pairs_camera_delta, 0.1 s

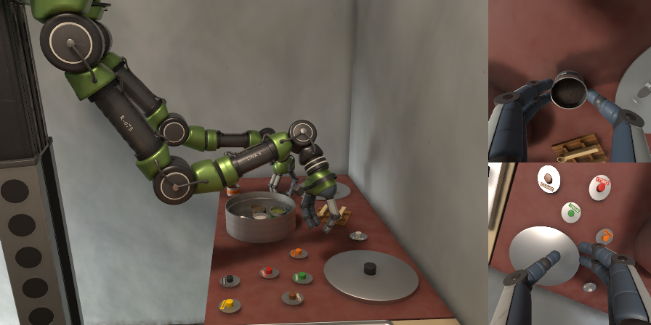R 199 163 1102, 4 95 31, -60 -22 77, 27, tips 0 -23 145, 12 22 147, -12 21 147. L 156 120 1622, 3 95 30, 84 -19 51, 47, tips 0 32 145, 12 -32 146, -12 -32 147. Base. Camera 1448, -3 -95 -30

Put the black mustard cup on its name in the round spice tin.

R: position x=+0 y=+0 z=+0 grip=+1 thumb thumb_x=+0 thumb_y=+0 thumb_z=+0 index index_x=+0 index_y=+0 index_z=+0 middle middle_x=+0 middle_y=+0 middle_z=+0 | L: position x=+0 y=+1 z=+0 grip=-16 thumb thumb_x=+0 thumb_y=-11 thumb_z=-2 index index_x=+0 index_y=+9 index_z=-1 middle middle_x=+0 middle_y=+8 middle_z=-2
